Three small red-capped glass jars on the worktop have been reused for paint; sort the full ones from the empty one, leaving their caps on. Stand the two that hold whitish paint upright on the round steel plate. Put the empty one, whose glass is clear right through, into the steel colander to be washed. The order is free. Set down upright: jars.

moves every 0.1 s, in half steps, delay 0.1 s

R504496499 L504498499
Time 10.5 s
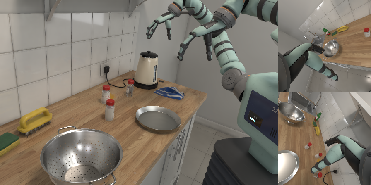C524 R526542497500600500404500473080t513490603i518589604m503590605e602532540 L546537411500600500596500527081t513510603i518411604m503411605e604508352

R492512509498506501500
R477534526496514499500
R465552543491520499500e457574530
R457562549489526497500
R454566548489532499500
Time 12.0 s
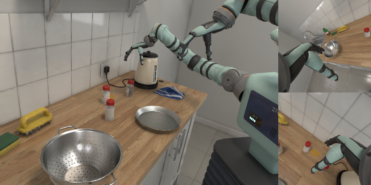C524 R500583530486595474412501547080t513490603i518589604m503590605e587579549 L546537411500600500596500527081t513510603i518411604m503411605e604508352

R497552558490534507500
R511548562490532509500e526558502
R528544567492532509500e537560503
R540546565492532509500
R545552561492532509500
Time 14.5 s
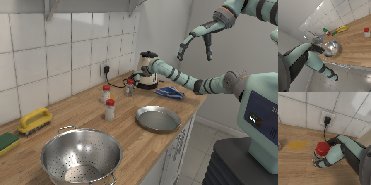C524 R501626552461588474445500583058t513504605i518574606m503576605e602613544 L546537411500600500596500527081t513510603i518411604m503411605e604508352

R501500497t500513500i500489500m500488500
Rt500512500i500488500m500488500
Rt500498500i500499500m500488500
Rt500505499i500496499m500499499
R502494499t501513497i500494498m500500498
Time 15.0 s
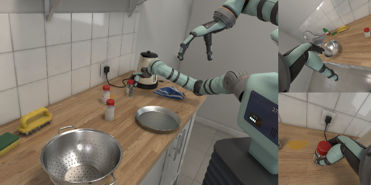C524 R500628552461588474445500583037t513512605i518563606m503562606e601614544 L546537411500600500596500527081t513510603i518411604m503411605e604508352

R504478499t501518497i500492498
R503456497m500498499
R501430491i499489498m500494499
R501414483t501515497i499488498
R500424473t501517497i499487498
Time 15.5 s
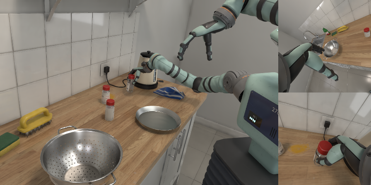C524 R500617550461588474445500583036t513515604i518564605m503564605e600610545 L546537411500600500596500527081t513510603i518411604m503411605e604508352

R497444465
R499468477
hold
R504494499
hold
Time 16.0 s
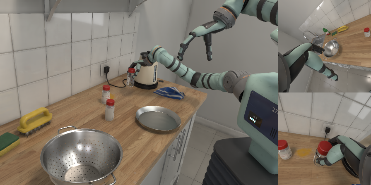C524 R499608545461588474445500583036t512514604i518563606m503563605e596603547 L546537411500600500596500527081t513510603i518411604m503411605e604508352

R504494492
R499488465500498500500e485502492
R493482433500494500500e474496490
R488476409500492500500
R487474399500490500500
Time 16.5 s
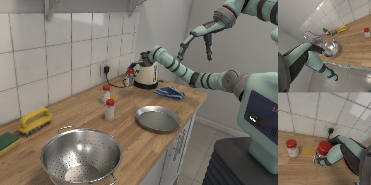C524 R498606536462588473442500582036t512514604i518563606m503563605e593603546 L546537411500600500596500527081t513510603i518411604m503411605e604508352

R488472397498488501500
R488472397498486501500
R488472397500486500500
R488472395498486501500e441488466
R488472395498486501500t503517496e439494459
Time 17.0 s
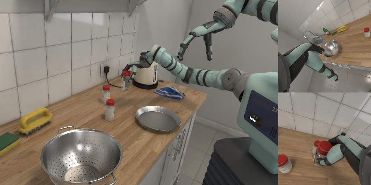C524 R494600510465589470435500576036t512514604i518563606m503563605e580596542 L546537411500600500596500527081t513510603i518411604m503411605e604508352

R488472395498486501500e439492454
R488472395498484501500e439490448
R488474395501484502500e442494443
R488476395501484502500e444498436
R489478394498482501500
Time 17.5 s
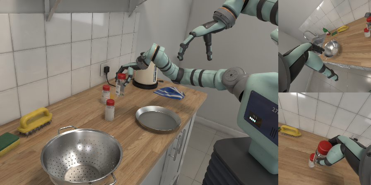C524 R488593478469589465424499565036t513514604i518563606m503563605e563594529 L546537411500600500596500527081t513510603i518411604m503411605e604508352

R489482394498482501500
R488486395498484501500
R488488395498484501500
R488490395498484501500
R488492395500484500500
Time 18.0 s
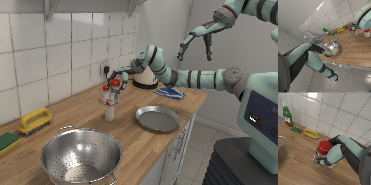C524 R484590449476588460415500552036t513514604i518563606m503563605e550592510 L546537411500600500596500527081t513510603i518411604m503411605e604508352

R487494393500484500500
R488494395499484503500
R488496395499484503500
R488498395498486501500
R488498395498486501500t501517497m501494498
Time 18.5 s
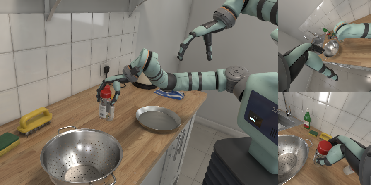C524 R479590420482589457408500539036t513514604i518563606m503563605e543589487 L546537411500600500596500527081t513510603i518411604m503411605e604508352

R488504395498486501500
R488512397498486501500
R489530405499488503500
R490550415499488503500
R492566435498490501500
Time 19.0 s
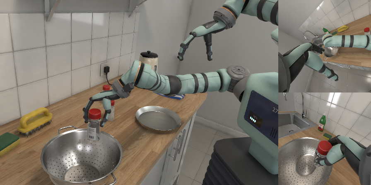C524 R476594394487589455404500528036t513514604i518563606m504563605e543584465 L546537411500600500596500527081t513510603i518411604m503411605e604508352

R494576456498492501500
R497576476498492501500
R499570490498494501500
R501558497498496501500
R503546501
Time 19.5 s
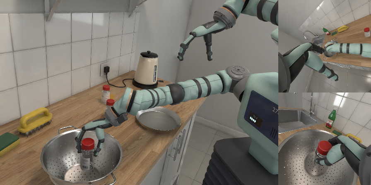C524 R474615382491588454402500520036t513514604i518563606m504563605e546590456 L546537411500600500596500527081t513510603i518411604m503411605e604508352

R503534503
R503524501
R503508501
hold
hold
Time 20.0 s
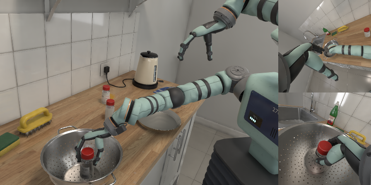C524 R474622382491588454402500519036t513514604i518563606m504563605e547594457 L546537411500600500596500527081t513510603i518411604m503411605e604508352

hold
hold
hold
R503498503
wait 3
Rt500509499i499494499m500497500
R503496501t500501500i500500501m500499500
Rt500499500i500501500m500501500
Rt500499500i500502500m500502500
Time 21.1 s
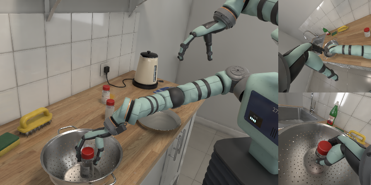C524 R473622383491588454402500519037t513513604i518563606m504563605e547594457 L546537411500600500596500527081t513510603i518411604m503411605e604508352

R504490499t500498500m500503500
R504482501t500498500i500503500m500503500
R505464509t500492500i500509500m500508500
R507444521t500488500i500514499m500513500e488482521
R509432541502502499500t500484500i500517499m500517500
R509432562502506499500t500484499i500517499m500518500
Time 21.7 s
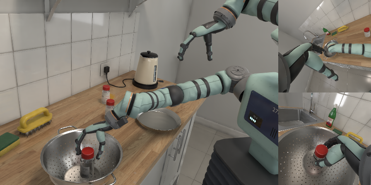C524 R474615385491588454402500519054t512505605i518573606m504572605e546592460 L546537411500600500596500527081t513510603i518411604m503411605e604508352

R511450580502508499500
R511470595504510499500
R511484601504512499500
R511494601506512498500e501512575
R509496602506514498500
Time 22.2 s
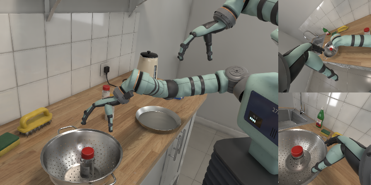C524 R476604407487589456404500528080t512490603i518589604m503590605e544594478 L546537411500600500596500527081t513510603i518411604m503411605e604508352

R509498602506514498500
R511498599505514496500
R511498599505514496500
R509496602506516498500
R509498602506516498500
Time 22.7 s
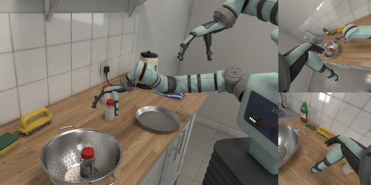C524 R479604432484591461408500539080t512490603i518589604m503590605e547597498 L546537411500600500596500527081t513510603i518411604m503411605e604508352

R511498599505514496500
R511498599505514496500
R511498599505514496500
R511498599505514496500
R509504596503512497500
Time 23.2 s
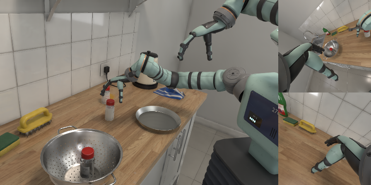C524 R481604464481593468415500552080t512490603i518589604m503590605e555596516 L546537411500600500596500527081t513510603i518411604m503411605e604508352

R507514588504510499500
R506526565504508499500
R504532539
R503520516502502499500
R503504503
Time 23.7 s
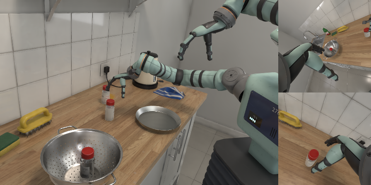C524 R483610484480594472419500559080t512490603i518589604m503590605e564596528 L546537411500600500596500527081t513510603i518411604m503411605e604508352

hold
hold
hold
hold
R501496497
